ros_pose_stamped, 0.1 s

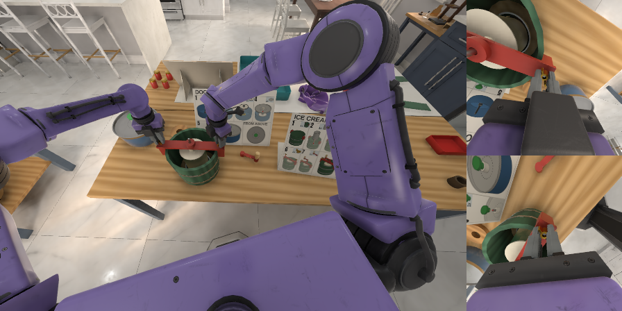R 512 -77 221, 1 0 -100, -92 -40 -1, 15. L 591 167 225, 1 1 -100, 9 100 1, 15. Base. Head -16 58. Camera 117 -19 740, 52 -15 -84, -28 -96 0
right_pose: {position: {x: 0.5119, y: -0.0768, z: 0.2206}, orientation: {x: -0.835, y: 0.550, z: -0.005, w: 0.001}}
right_gripper: {position: 0.0152}
left_pose: {position: {x: 0.5906, y: 0.1665, z: 0.2248}, orientation: {x: 0.045, y: 0.999, z: 0.003, w: 0.004}}
left_gripper: {position: 0.0147}
base: {forward: 0.0000, left: 0.0000, turn_left: 0.000}
head: {pan: -0.279, tilt: 1.004}

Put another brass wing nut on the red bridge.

right_pose: {position: {x: 0.5102, y: -0.0763, z: 0.2195}, orientation: {x: -0.633, y: 0.774, z: 0.001, w: 0.002}}
right_gripper: {position: 0.0001}
left_pose: {position: {x: 0.5896, y: 0.1659, z: 0.2216}, orientation: {x: 0.343, y: 0.939, z: 0.003, w: 0.000}}
left_gripper: {position: 0.0002}
